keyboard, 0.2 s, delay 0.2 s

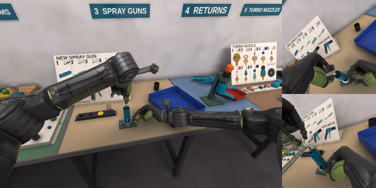R -29 455 426, -86 48 -16, -19 -1 98, 4, tips 15 33 124, 16 60 125, 6 44 74, -10 40 66, -21 40 59. L -69 334 430, -2 100 0, 33 1 -94, 6, tips 15 -31 124, 16 -62 125, 7 -43 75, -10 -40 66, -21 -39 60. Base. Head -11 36. Camera 1281, 0 58 81, 100 0 0

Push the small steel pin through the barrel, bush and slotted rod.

L> f10 w2 x1
